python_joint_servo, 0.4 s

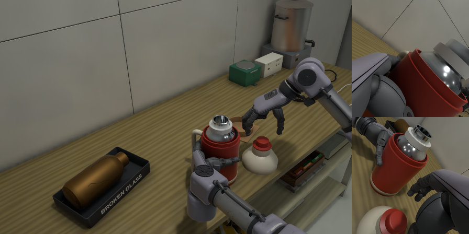R joints 32 16 96 36 -95 -26, 595 -304 913, 0 0 -100, 82 57 0, 81, tips 15 -1 124, 25 94 126, 5 95 125, -11 40 66, -27 38 60. L joints 45 -19 39 70 -45 -4, 665 -168 885, -11 -98 -17, -99 12 -1, 96, tips 17 11 123, 27 -112 119, 5 -111 124, -17 -111 119, -40 -104 102. Torso joints 404. Base. Camera 297 439 1484, 55 -62 -56, -76 -64 -4
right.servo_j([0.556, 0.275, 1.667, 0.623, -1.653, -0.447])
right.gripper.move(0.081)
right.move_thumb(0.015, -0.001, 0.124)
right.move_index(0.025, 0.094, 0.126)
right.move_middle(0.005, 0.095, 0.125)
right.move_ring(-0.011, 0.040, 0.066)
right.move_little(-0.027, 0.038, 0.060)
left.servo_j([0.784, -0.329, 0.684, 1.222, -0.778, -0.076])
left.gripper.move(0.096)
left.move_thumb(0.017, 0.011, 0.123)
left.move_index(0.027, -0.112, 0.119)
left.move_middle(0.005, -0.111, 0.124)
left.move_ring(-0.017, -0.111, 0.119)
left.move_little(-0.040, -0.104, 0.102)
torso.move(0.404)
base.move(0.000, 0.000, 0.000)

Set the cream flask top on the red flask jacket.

right.servo_j([0.510, 0.265, 1.622, 0.611, -1.573, -0.489])
right.gripper.move(0.063)
right.move_thumb(0.015, 0.014, 0.125)
right.move_index(0.025, 0.086, 0.126)
right.move_middle(0.005, 0.086, 0.125)
right.move_ring(-0.011, 0.040, 0.065)
right.move_little(-0.027, 0.038, 0.059)
left.servo_j([0.790, -0.328, 0.676, 1.223, -0.777, -0.073])
left.gripper.move(0.092)
left.move_thumb(0.014, -0.024, 0.124)
left.move_index(0.027, -0.092, 0.124)
left.move_middle(0.005, -0.090, 0.126)
left.move_ring(-0.017, -0.103, 0.121)
left.move_little(-0.041, -0.101, 0.104)
